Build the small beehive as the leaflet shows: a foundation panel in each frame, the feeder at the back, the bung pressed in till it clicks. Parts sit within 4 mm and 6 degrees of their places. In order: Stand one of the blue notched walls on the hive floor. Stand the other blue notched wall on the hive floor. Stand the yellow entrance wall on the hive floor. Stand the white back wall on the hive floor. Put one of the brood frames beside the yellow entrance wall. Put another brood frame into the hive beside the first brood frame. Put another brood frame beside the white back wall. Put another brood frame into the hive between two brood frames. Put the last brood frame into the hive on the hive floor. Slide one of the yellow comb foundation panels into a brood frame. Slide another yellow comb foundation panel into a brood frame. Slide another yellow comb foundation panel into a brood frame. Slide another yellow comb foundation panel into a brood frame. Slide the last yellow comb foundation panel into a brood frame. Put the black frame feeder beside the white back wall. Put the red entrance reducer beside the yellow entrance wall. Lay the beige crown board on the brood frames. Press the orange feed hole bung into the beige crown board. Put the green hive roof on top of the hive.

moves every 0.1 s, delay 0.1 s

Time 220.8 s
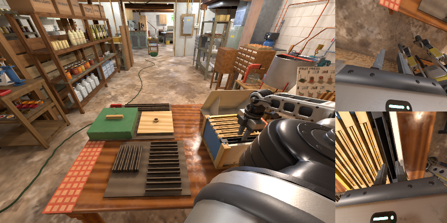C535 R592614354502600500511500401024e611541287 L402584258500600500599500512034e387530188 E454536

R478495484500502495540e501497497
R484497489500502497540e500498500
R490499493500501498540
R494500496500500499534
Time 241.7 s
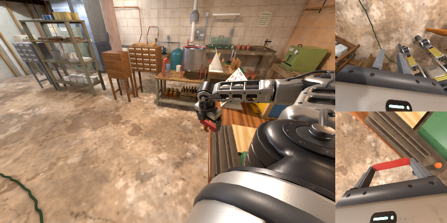C535 R554605368529593522561500420098e596536318 L402583258500600500599500512034e387530187 E454536

B522500474
R500500500 L500500501 B528499468
B533499462
B538498456
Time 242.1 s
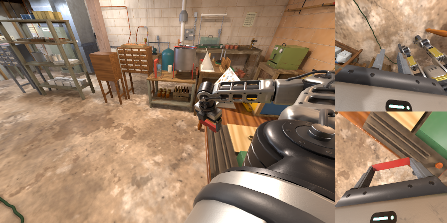C535 R554605368529593522561500420098e596536317 L403583259500600500599500512034e389530185 E454536

R500500500 B543498450
L500500501 B548498444
B552497439
R500501500 B556496435
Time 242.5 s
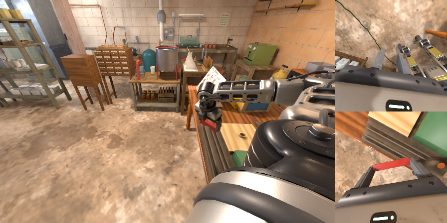C535 R554605368529593522561500420098e596536317 L403583259500600500599500512034e390530183 E454536

R501501500 L500500501 B559496431
B562496428
B565496424
B567495422
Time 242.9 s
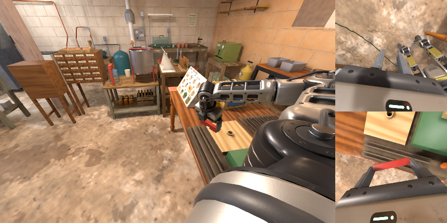C535 R554605367529593522561500420098e597536317 L403583259500600500599500512034e391530182 E454536

B569495420
L501500501 B570495418
B571495417
B571494417
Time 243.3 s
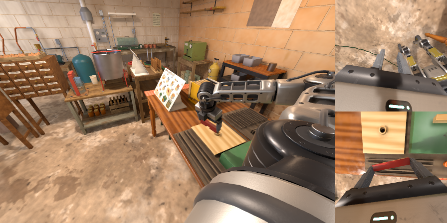C535 R554605367529593522561500420098e597536317 L403583259500600500599500512034e391530182 E454536

B571494417
B570494418
B569495419
B567495421
